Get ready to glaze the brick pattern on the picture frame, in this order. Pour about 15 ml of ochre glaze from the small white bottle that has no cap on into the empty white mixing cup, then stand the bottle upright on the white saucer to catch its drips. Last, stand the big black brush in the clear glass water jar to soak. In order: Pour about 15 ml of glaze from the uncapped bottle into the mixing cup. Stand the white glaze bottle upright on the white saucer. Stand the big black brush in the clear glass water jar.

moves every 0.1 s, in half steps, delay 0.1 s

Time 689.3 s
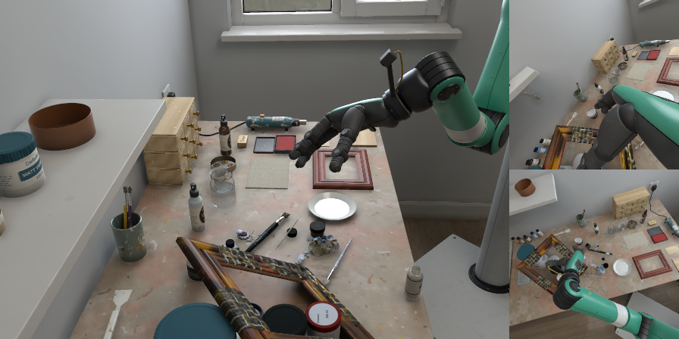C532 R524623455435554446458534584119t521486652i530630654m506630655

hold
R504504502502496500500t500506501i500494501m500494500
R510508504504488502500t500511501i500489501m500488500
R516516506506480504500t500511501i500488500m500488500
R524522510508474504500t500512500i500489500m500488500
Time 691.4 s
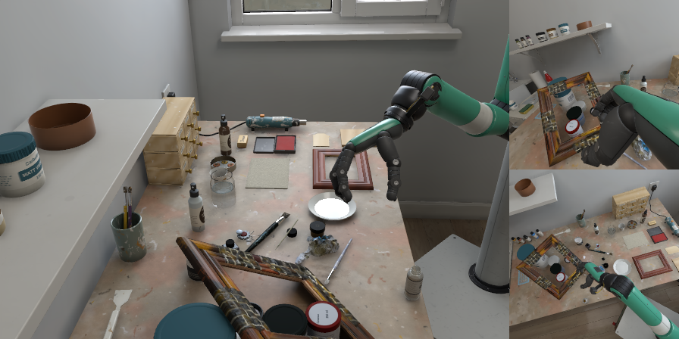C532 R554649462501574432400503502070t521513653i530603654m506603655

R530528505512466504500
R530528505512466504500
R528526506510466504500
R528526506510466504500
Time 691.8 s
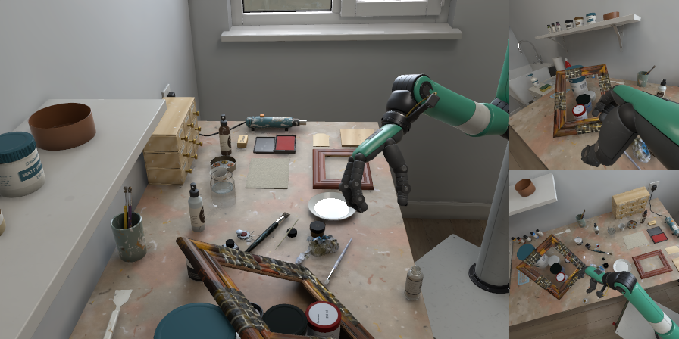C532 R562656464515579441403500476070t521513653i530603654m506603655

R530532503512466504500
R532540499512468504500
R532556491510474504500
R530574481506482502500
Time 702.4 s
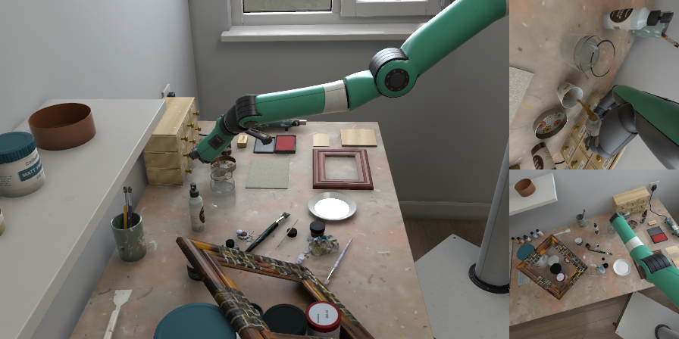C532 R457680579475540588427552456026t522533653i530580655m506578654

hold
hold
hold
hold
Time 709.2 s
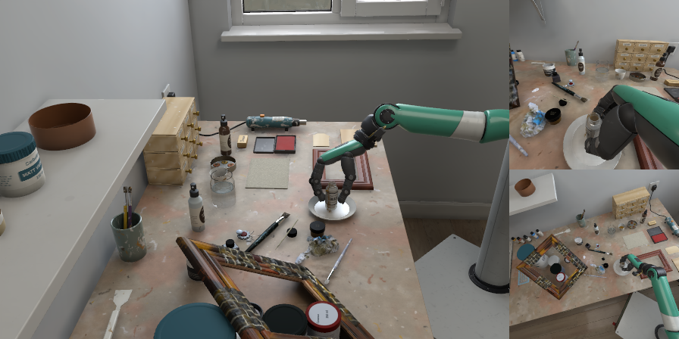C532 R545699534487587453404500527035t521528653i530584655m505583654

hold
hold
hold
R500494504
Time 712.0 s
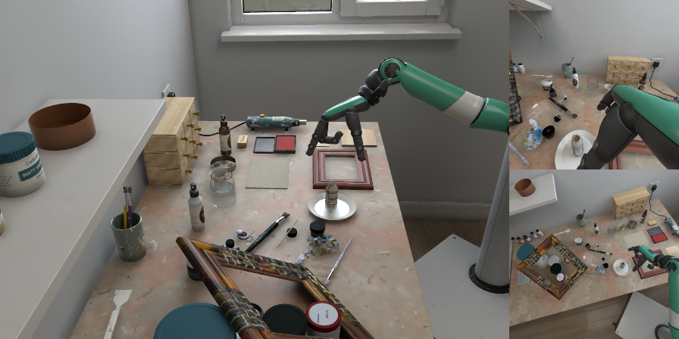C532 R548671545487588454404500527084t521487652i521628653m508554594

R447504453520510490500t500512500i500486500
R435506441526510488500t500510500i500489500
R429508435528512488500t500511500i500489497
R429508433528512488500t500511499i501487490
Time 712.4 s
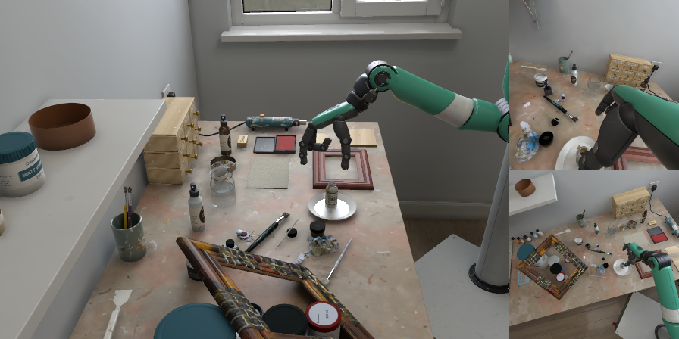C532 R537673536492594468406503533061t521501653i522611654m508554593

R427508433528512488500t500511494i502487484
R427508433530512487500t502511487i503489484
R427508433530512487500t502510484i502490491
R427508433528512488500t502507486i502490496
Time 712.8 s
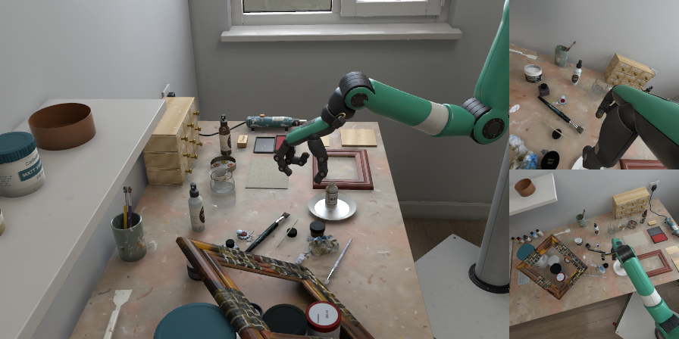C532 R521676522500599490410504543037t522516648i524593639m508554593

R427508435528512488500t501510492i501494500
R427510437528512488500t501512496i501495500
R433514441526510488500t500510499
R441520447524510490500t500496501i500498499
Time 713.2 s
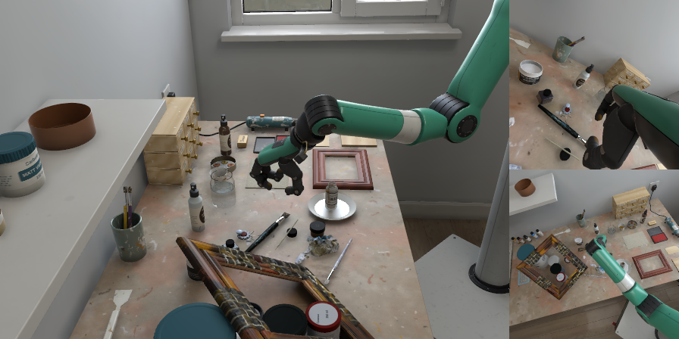C532 R505678509510599511415503552020t524528634i526584636m508554593

R455538461520508492500t500496500
R470562477514504494500t500501500
R488568494506502498500
R500556506t500505499
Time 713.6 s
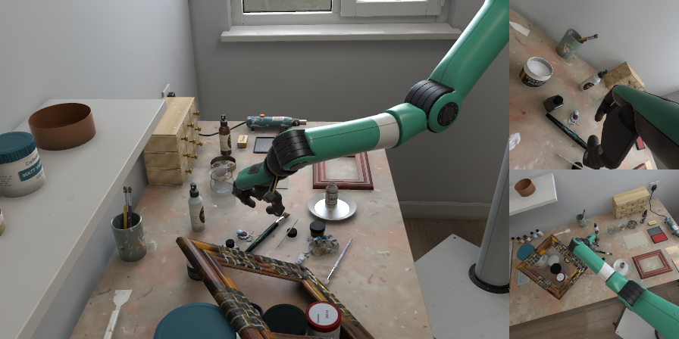C532 R495686500519595526418500558019t524529634i526582635m508554593

R504534508t500501499i500498500m500500499
R502514504i500500501
Rt500501500i500499500
Ri500501500
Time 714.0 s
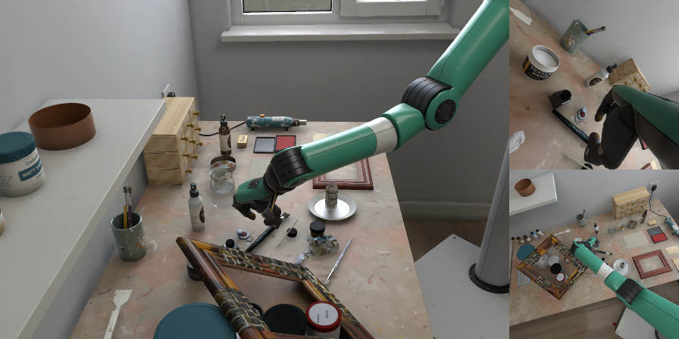C532 R496694501519595527419500558015t524533633i526581635m508554592

Rm500500501
R502512504
R506528510
R508538512500498500500
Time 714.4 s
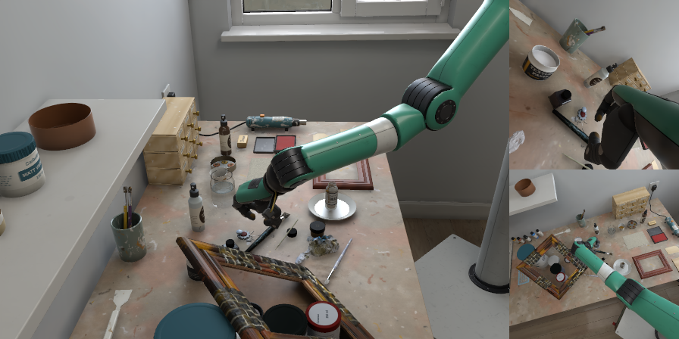C532 R496695501519595526418500558014t524534633i526582635m508554593

R508544512
R506544510500498500500
R502536506
R500530502
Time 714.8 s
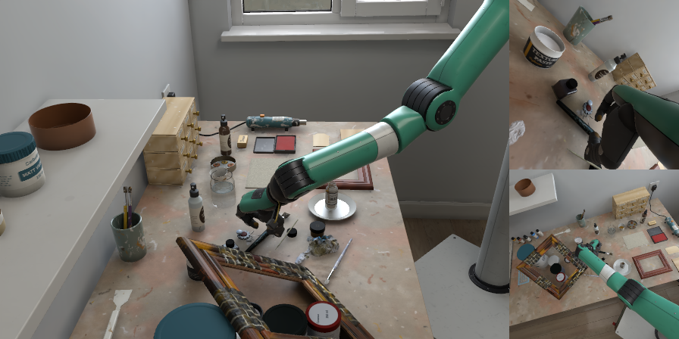C532 R497705504519595527418500557014t524534633i526582635m508554593

R500526500
R500516500
hold
R502502500
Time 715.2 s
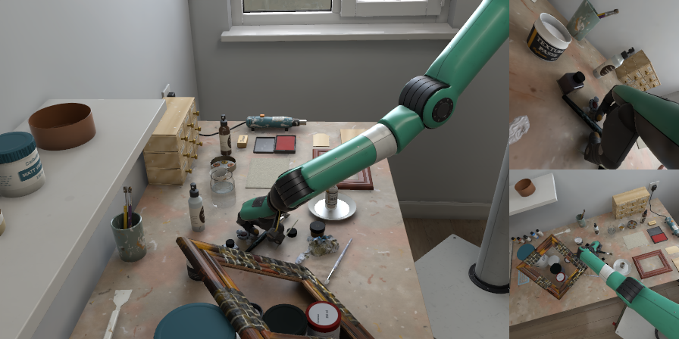C532 R497709504518595527418500557014t524534633i526582635m508554593

Ri500501501
Rt500501500i500500501
Rt500505500i500496501
hold
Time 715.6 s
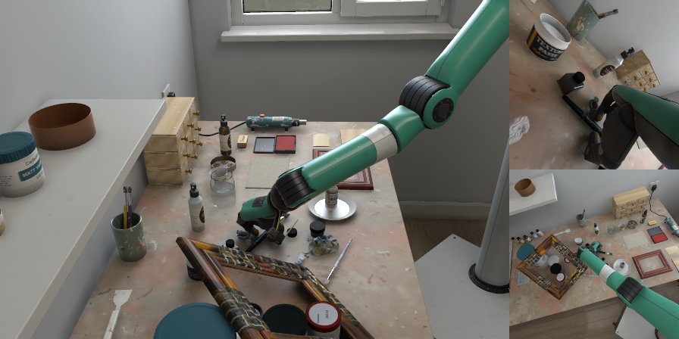C532 R497709504518595527418500557013t524534633i526582635m508554593

Ri501495500
Rt500502500i501495500
Ri501495500
Rt500501500i500496501
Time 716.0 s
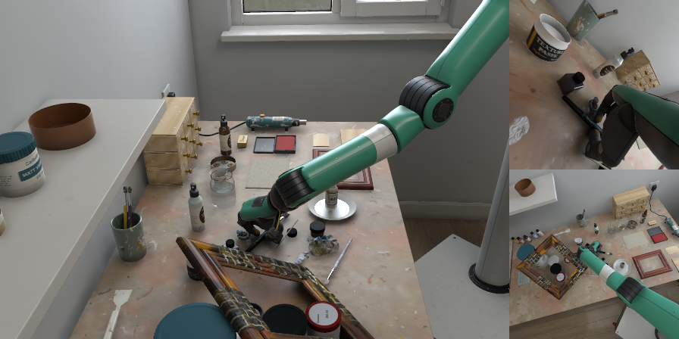C532 R497709504518595527418500557006t524539633i527577635m508554593

Rt500503500i500496501
Rt500504500i500496501
Rt500500499i500499500
Rt501505497i501495497m500500497
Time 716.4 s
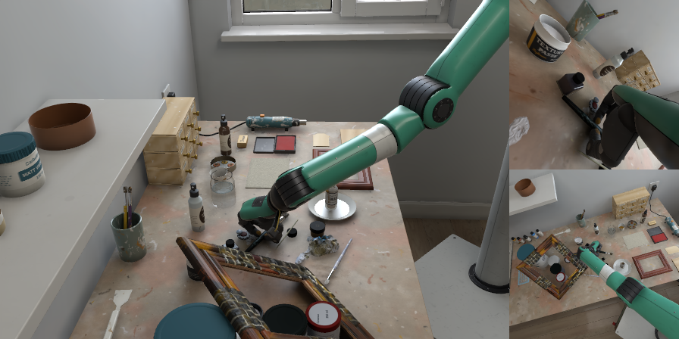C532 R497709504518595527418500557002t524541634i527573636m508554593

Rt501510494i502490494m500499496
Rt501513494i502488494
R502486500m500500496
R500464500498500502500t502513495i503487494m500500496
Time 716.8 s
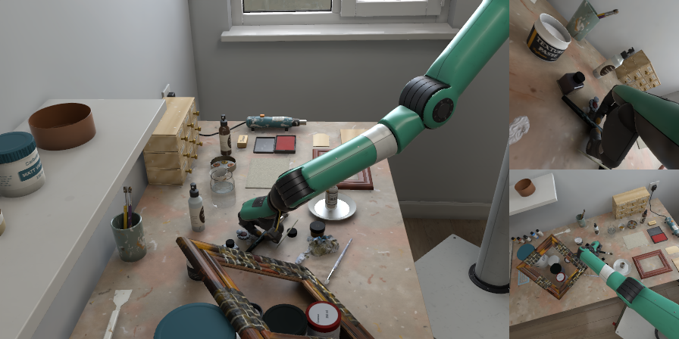C532 R497709504518595527418500557001t524541632i527572635m508553589

R496438504494500504500t502511496i502490495m500500496
R494420510490500506500t501507497i501493496m500500496
R486412518484498510500t502508497i501491496m500500496
R476414526478498514500t502510496i502490495m500500496
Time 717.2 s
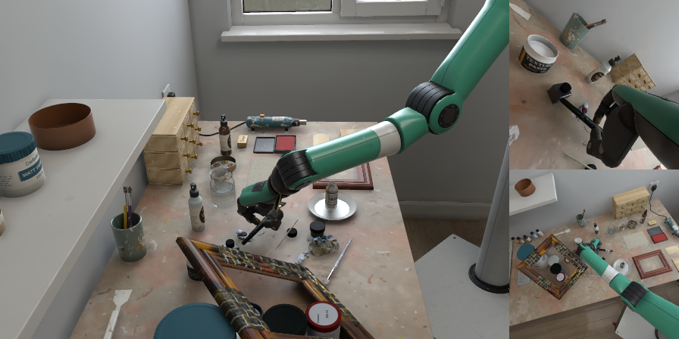C532 R496697505515596522418500557000t524542633i527572635m508554585

R469424535472500516500t502511495i502489494m500500497
R465436541470498519500t502513494i501488493m500501497
R463444543470498519500
R463446543470500519500i502487493m500502498
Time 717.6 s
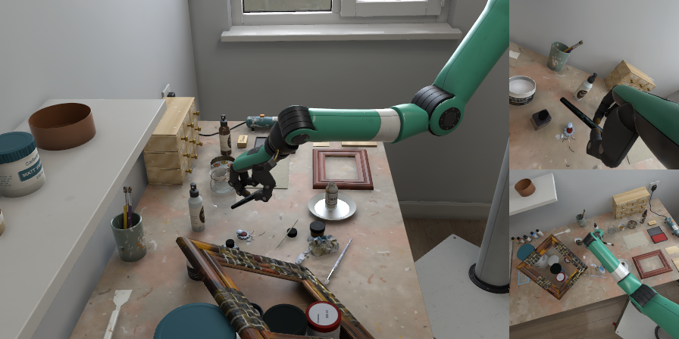C532 R490681511502600503417500555001t524542633i527572635m509554580

R463448543468498521500t502511495i502490494
R463448541468498521500t501506497i501493496
R465448541468498521500i501494497
R465450541470500521500t501505498
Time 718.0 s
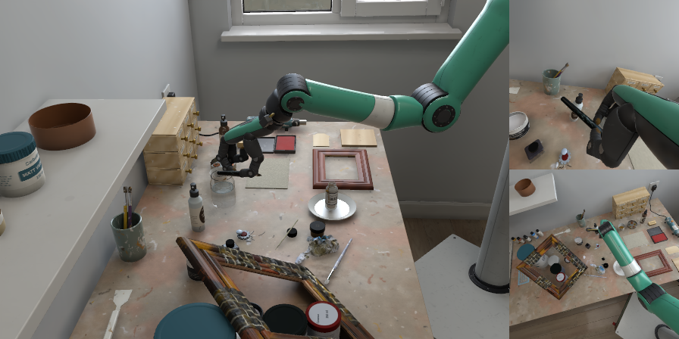C532 R481669519488597479416501554002t524542633i527572635m508556578

R463450543470500521500t502507497
R461450541468498521500t502506498
R463454541468498521500
R467462537468498521500t502508497i502492496
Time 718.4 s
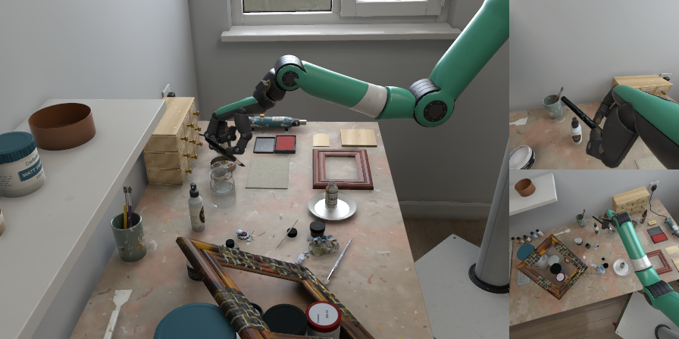C532 R472657527474587457415501553002t524541633i527571635m508556578

R471482533470498521500t502510496i502491495
R474504528470500519500t501511495i502490494
R482518520474500516500t502512494i502488493
R490522514482500512500t502513494
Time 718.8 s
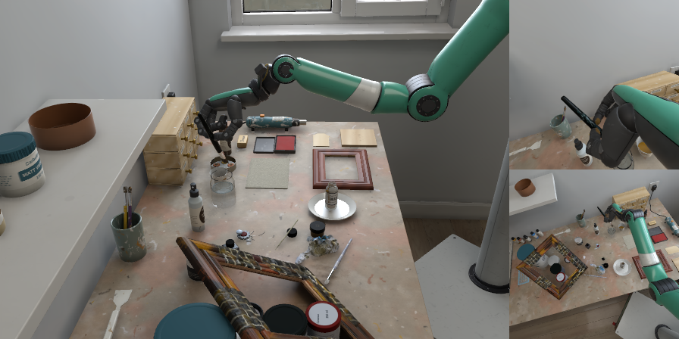C532 R464652534464570438414501551002t525541633i527571635m508556578

R494516508490500508500
Rt502511495i502490494
Rt501506497i501493496
Rt501505498i501494497
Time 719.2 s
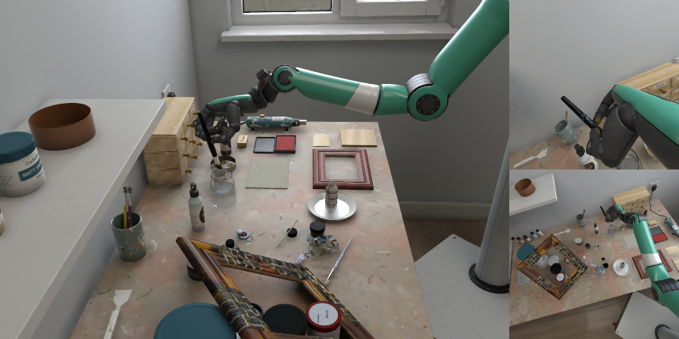C532 R462655535460561432414500551002t525541633i528571635m508556578

hold
R502512502t501506498
R502530504
R504548504
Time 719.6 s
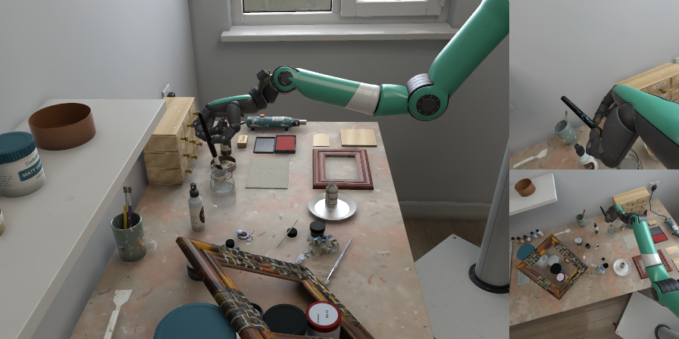C532 R462656535460561432414500551002t525541633i528571635m508556578

R504558506
R504564508
R502564508
R504558506t501507497i501493496
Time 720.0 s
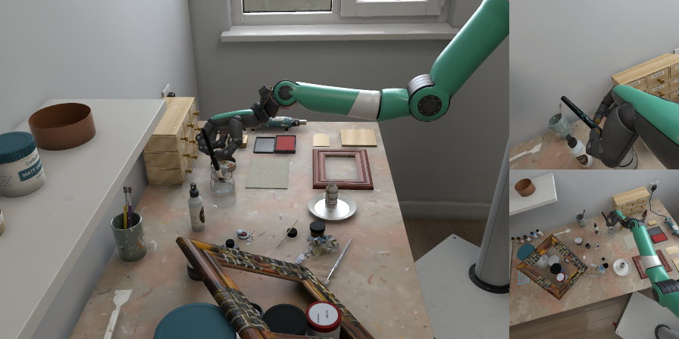C532 R463668537460561432414500551002t525541633i528571635m508556578

R504548506500502500500t501509496i501492495
R502536504i501491495
R500526504t501506498i501494497
R500514502
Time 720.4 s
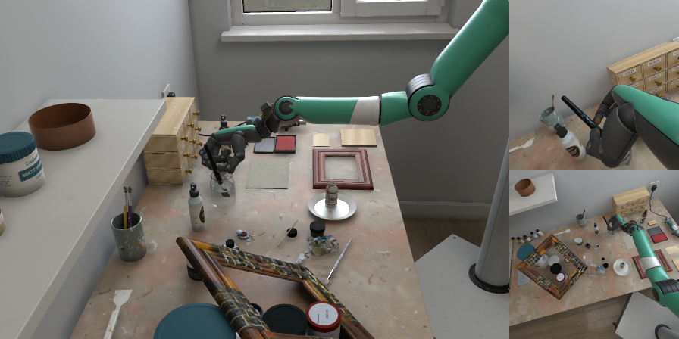C532 R464679538459561432414500551002t525541633i527571635m508556578

R502506500
hold
hold
Rt501505498i501495497
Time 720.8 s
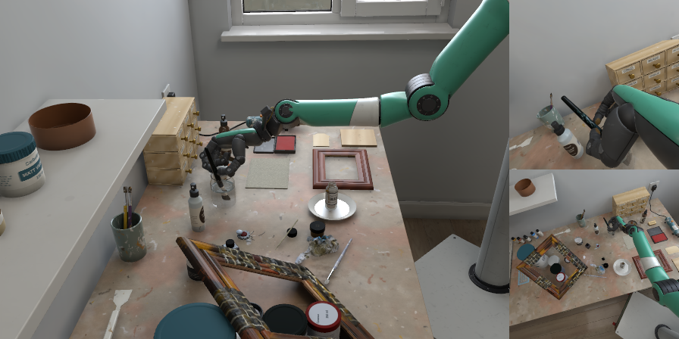C532 R464681538459561432414500552002t525541633i527571635m508556578

Rt500502499i500498499
Rt500499500i500501500
hold
Rt500498500i500502500
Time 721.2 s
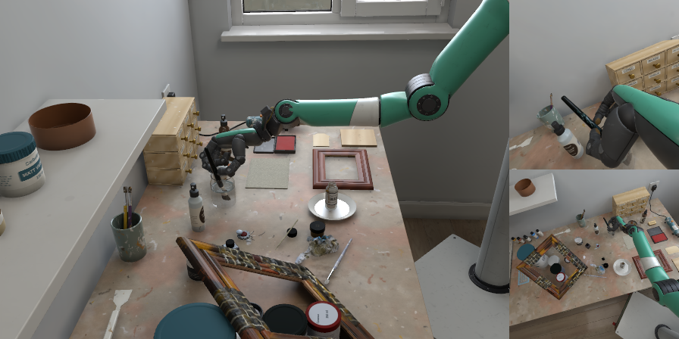C532 R464681538459561432414500552003t525540633i527572635m508556578

Rt500497500i499504500m500500502
Rt500492501i499510500m500499507
Rt500487500i498514500m500498509
Rt500488501i498514500m500498509
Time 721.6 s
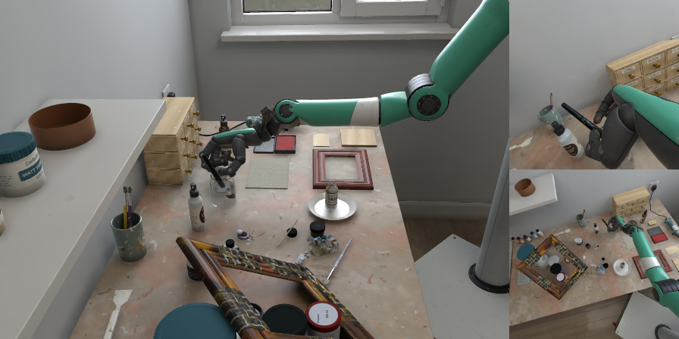C532 R464681538459561432414500552009t525537633i526577635m508555581

Rm500500507
Rt500497500m500501505
hold
hold
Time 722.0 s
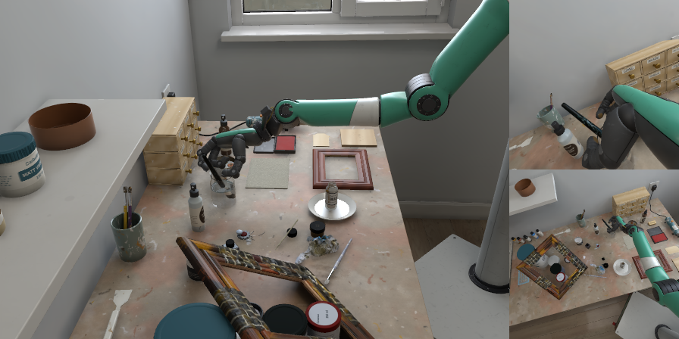C532 R464681538459561432414500552027t525525634i525590635m508554591

R506490512m500500501
R516476526
R525458540
R529444550
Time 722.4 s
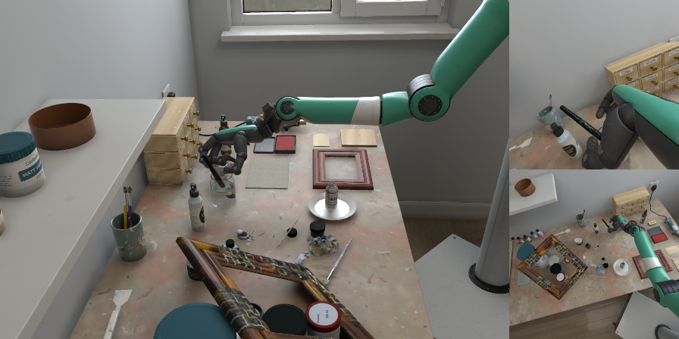C532 R466678541459561433414500552027t525525634i525591635m508555593

R531434551
R529428550
R527430546
R525430542
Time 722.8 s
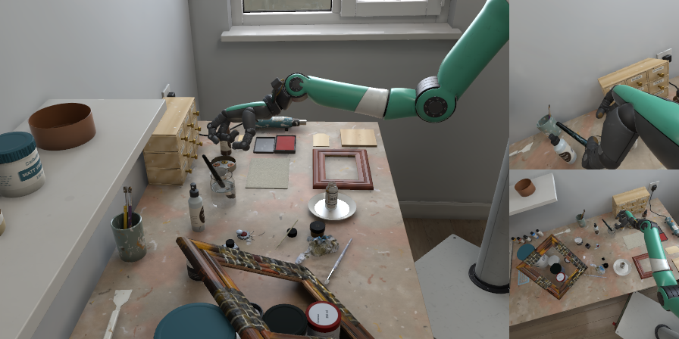C532 R472665552459562433415500552027t525525634i525591635m508555593

R521442534
R514458524
R508476514
hold
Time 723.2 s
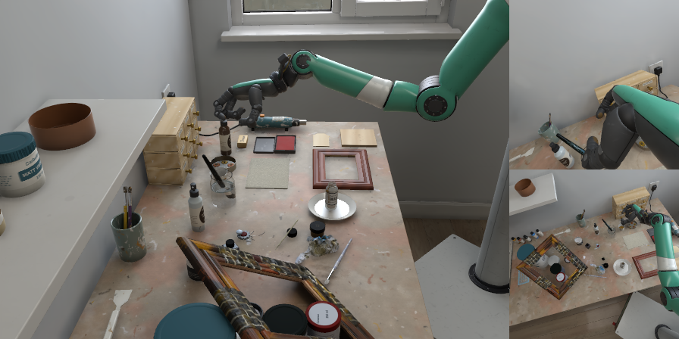C532 R477652560459562433414500552027t525525634i525591635m508555593

hold
hold
hold
hold
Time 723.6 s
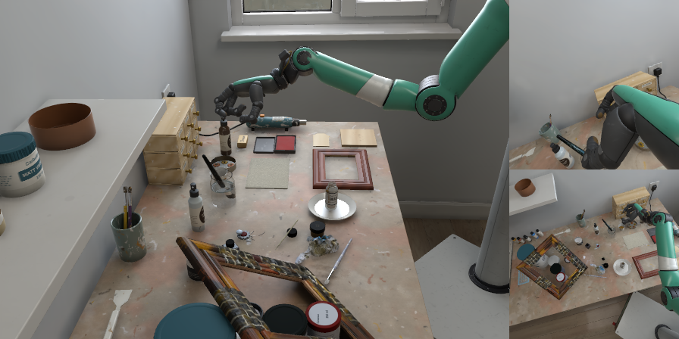C532 R477651560459561432414500552027t525525634i525591635m508555593

hold
hold
hold
hold
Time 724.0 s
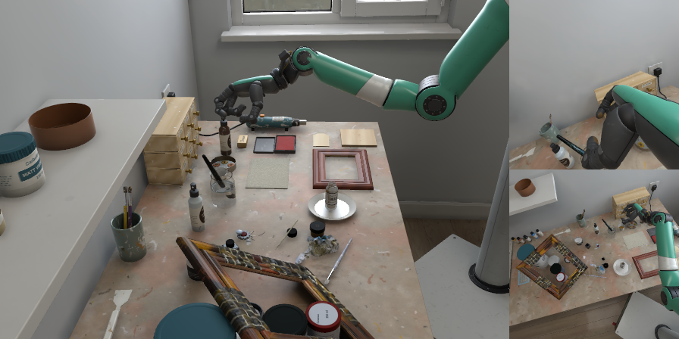C532 R477651560459561432414500552027t525525634i525591635m508555593

hold
hold
hold
hold
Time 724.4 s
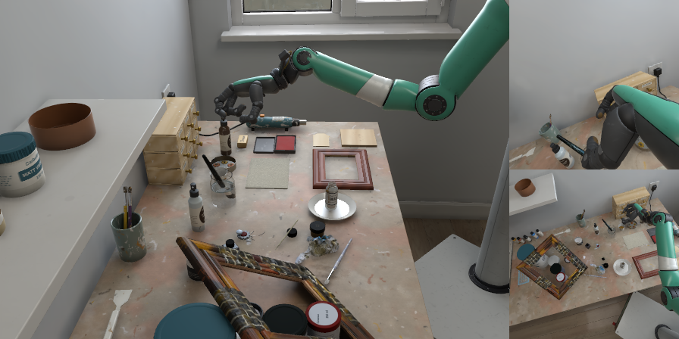C532 R477651560459561432414500552027t525525634i525591635m508555593

hold
hold
hold
hold
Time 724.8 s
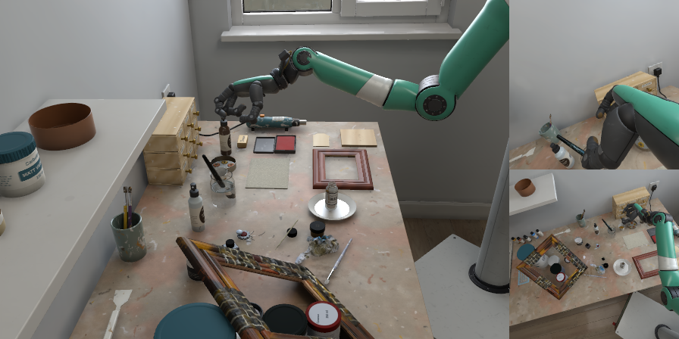C532 R477651560459561432414500552027t525525634i525591635m508555593

done
